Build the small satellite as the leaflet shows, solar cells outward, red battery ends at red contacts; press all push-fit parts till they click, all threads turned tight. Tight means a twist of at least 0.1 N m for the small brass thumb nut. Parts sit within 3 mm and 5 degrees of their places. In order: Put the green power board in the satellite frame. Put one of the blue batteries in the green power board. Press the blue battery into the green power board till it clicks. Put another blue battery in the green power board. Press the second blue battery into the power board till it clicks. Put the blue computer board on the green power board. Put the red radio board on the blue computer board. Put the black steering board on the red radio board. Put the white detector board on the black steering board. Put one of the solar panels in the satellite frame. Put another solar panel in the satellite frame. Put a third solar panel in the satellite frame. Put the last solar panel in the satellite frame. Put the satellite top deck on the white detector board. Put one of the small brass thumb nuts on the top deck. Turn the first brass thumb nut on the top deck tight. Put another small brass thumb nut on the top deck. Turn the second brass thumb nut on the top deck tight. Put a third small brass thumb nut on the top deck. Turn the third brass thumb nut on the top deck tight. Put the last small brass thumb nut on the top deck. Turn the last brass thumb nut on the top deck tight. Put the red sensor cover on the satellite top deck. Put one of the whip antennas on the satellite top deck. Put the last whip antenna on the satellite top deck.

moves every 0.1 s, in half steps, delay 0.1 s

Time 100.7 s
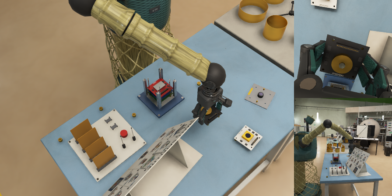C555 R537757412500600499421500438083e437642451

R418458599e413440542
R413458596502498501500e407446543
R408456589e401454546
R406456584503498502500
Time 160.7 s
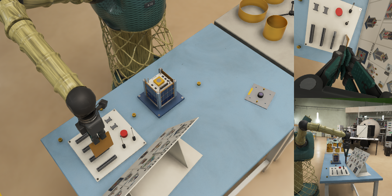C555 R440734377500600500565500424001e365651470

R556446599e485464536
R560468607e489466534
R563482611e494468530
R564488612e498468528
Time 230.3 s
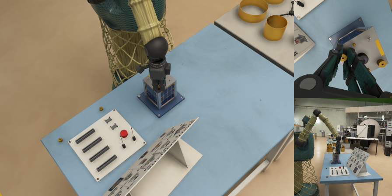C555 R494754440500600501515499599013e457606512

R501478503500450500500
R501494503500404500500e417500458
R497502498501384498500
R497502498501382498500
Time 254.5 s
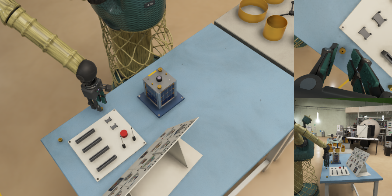C555 R423781438500600501458501409034e340652488

R502532501e504516483
R502526501e502512487
R502514501
hold
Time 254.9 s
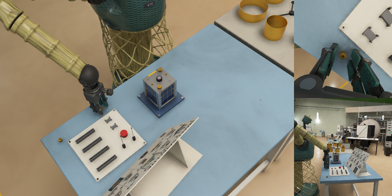C555 R424788439500600501458501409034e342655485

hold
R502498501498500499466
hold
hold
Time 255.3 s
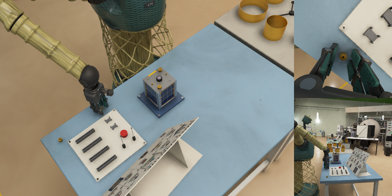C555 R424789439500600500458500409033e342656484

hold
hold
hold
R500476500
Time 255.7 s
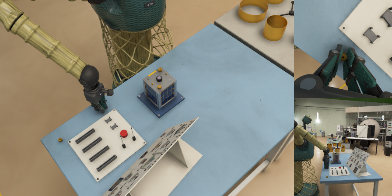C555 R424789439500600500458500409013e342656484

R503448502500496500500e489480527
R511418505500486500500e488474535
R523400509501474503500e490472537
R544406510501450503500e496482519
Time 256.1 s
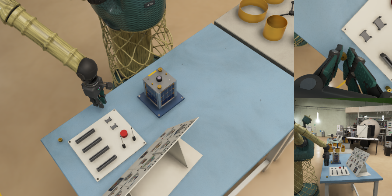C555 R426773439500600500468500405013e339650492

R561426513502428501500e507494497
R568446515502418501500e515502481
R569458516500416500500e520504475
R568462517501416498500e524502473
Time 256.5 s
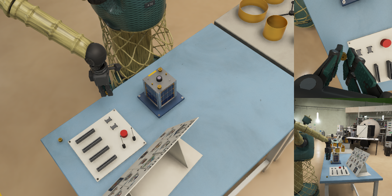C555 R439760442499600500524500403013e342649489

R568462517501418498500e528500473
R569462516501418498500e531500473
R569462516501416498500e534498472
R569464516501416498500e536496472
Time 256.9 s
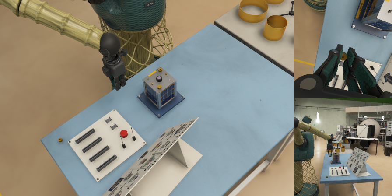C555 R454752446500600500577501436013e349648483

R568464517500418500500e538496473
R568462517500418500500
R568462517501418498500
R566464516501420498500
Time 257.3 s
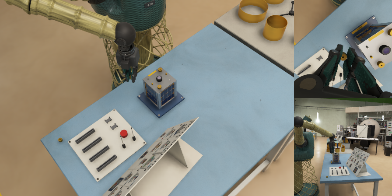C555 R469744450499600500600501492013e359646478

R563472514501424498500e541500472
R554500513501434498500e539510468
R544530510501446498500e537514467
R525544505500468500500e528516473
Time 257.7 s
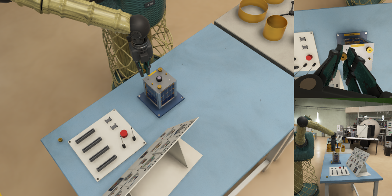C555 R480743452499600501591500541013e368647472

R511542502500488500500
R501526503
R499510502
hold
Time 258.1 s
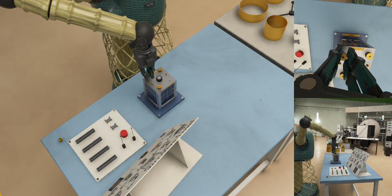C555 R481749453500600501589500546013e371649469

hold
hold
R500500500
R501502498501498498500
R501506498
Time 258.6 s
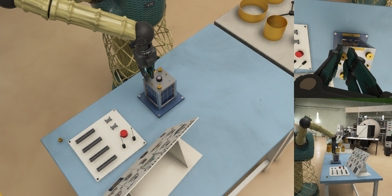C555 R482749452500600501589500546013e371649469

R500510500
R502512501
R502510501
R502510501
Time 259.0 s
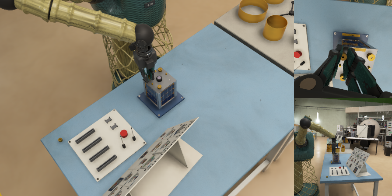C555 R482752452500600501588499547013e371650468

R499510502
R499506502
R502504501
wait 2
R502504501500544500500
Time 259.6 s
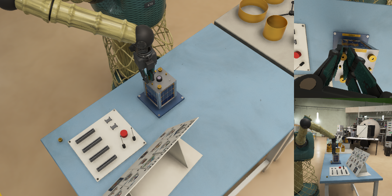C555 R482753452500600501588499547013e371650468

R502506501500590500500e518468512
R502506501501608503500
R500506500501608503500e529456522
R500506500502610501500
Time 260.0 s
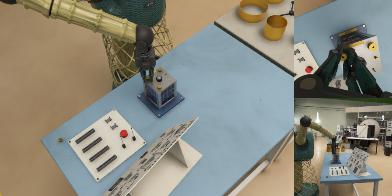C555 R482753452500600501600500496013e374644470

R500506500500612500500e537450528
R502506501501614503500
R502506501501618503500e552440533
R502506501501620503500
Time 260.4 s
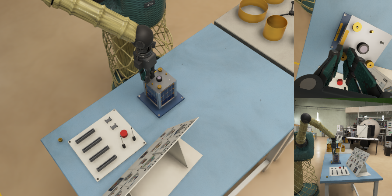C555 R482753452501600501565500424013e381633477

R500506500501620503500
R500506500501620503500e572438547
R502506501501620503500
R500506500501618503500
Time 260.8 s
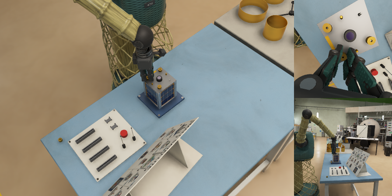C555 R481753452501600501471501404013e398617489

R500506500501618503500e594446554
R502506501501620503500
R500506500501620503500e601458554
R500506500501620503500
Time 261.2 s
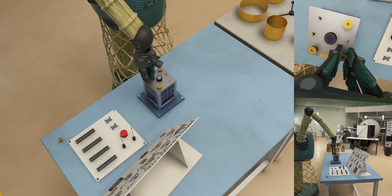C555 R481753452501600501408502461013e416606501

R500506500502620504500
R500506500502620504500e604480554
R500506500499620504500
R500506500499620504500e605490552
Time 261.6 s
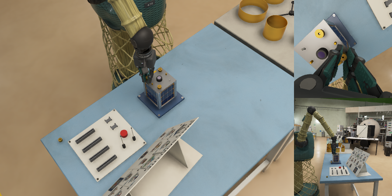C555 R481753452501600502412500547013e437602512

R500506500499620504500
R500506500501620503500
R500506500501620503500e604510549
R500506500499592504500
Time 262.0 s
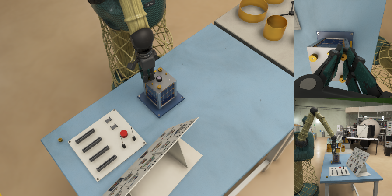C555 R481753452501600502470499595013e452601520

R500506500499546504500
hold
R500504500500502500500
hold
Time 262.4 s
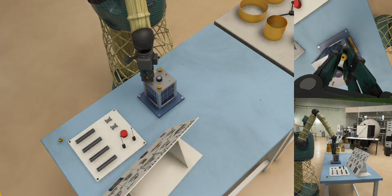C555 R481753452500600501512499599013e463602526

R500500500500500500510
R500492500500500500508
R500488500500474500500
R502490501500426500500e434486472
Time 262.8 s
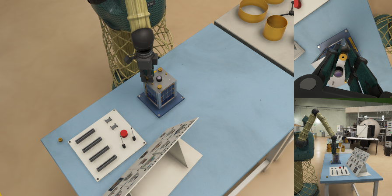C555 R481752452500600501512499599022e463602527

R500498500500394500500
R498500499501384498500
R500500500501382498500
R502498501499382497500e400508448
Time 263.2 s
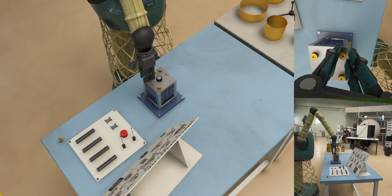C555 R481751452500600501437499578021e441600516

R501500503499384497500
R500500500500384500500e402520445
R500500500500384500500
R500500500500384500500
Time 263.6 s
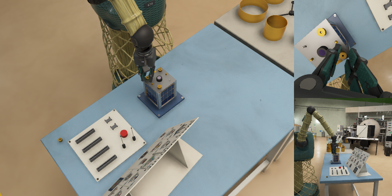C555 R481751452500600501401500511021e425603507

R499500502501382498500
R502500501501382498500e406546439
R500500500499384497500
R500502500498384499500e416558443
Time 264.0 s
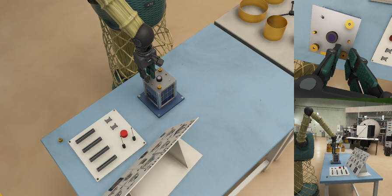C555 R482751452500600501428501430021e405611495

R502500501500384500500
R502500501500382500500
R502500501501382498500
R502500501501384498500e441566455
